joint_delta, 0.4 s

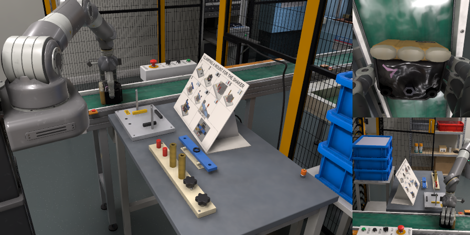R joints -60 76 -3 44 -17 71 -38, 444 640 861, 0 0 -100, 24 97 0, 122, tips 0 -77 177, 30 68 178, 0 68 178, -30 68 178. Torso joints 855. Camera -8 -848 1489, 44 77 -46, 87 -49 1

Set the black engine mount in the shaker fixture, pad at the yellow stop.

R499457498531498514503481t500530501i500484501m500484501r500484501
